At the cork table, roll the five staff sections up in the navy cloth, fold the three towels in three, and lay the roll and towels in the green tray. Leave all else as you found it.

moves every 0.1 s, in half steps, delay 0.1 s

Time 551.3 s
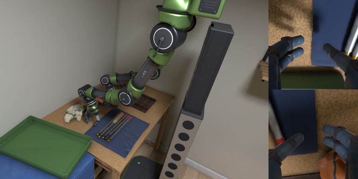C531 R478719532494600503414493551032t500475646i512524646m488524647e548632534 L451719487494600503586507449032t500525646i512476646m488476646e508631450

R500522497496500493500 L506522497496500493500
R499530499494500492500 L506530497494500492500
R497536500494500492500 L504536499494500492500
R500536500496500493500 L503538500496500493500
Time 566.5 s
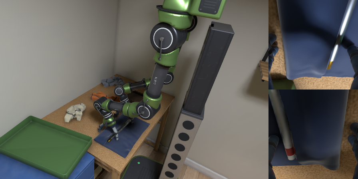C531 R508728513500600500414500551125t500428645i512570647m488570647e571637532 L482728469500600500586500449125t500572646i512429647m488429647e533637434

R499500501t500505500i500496500m500496500 L499500501t500496500i500504500m500504500
R497500503t500513500i500488500m500488500 L497500503t500488500i500512500m500512500
R496500504t500512500m500488500 L496500504
R496500504t500512500i500489500m500489500 L496498504t500489500i500511500m500511500
R494498503t500497500i500489500m500489500 L496498504t500489500i500511500m500511500
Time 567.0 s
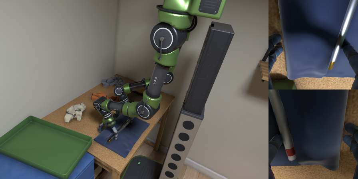C531 R507728513500600500414500551104t500439645i512560647m488560647e571637532 L481728470500600500586500449105t500562646i512440647m488440647e532637435

R494498503i500489500m500489500 L496498501t500489500i500511500m500511500
R494498503i500489500m500489500 L496500501t500503500i500511500m500511500
R496500504i500489500m500488500 L494500503i500511500m500511500
R497500503i500488500m500488500 L496500504i500512500m500512500
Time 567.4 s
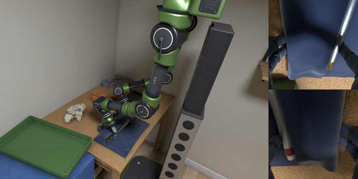C531 R506728514500600500414500551097t500435645i512550647m488549647e569637531 L480728470500600500586500449088t500555646i512450647m488450647e531637435

R497500503i500488500m500488500 L496498504i500512500m500512500
R497498503t500507502i500498500m500498500 L497498503t500495501i500501500m500501500
R496498504t500516503i500495499m500494499 L497500503t500486501i500505499m500505499
R496498504t500523504i500490499m500490499 L496500501t500479501i500509499m500509499
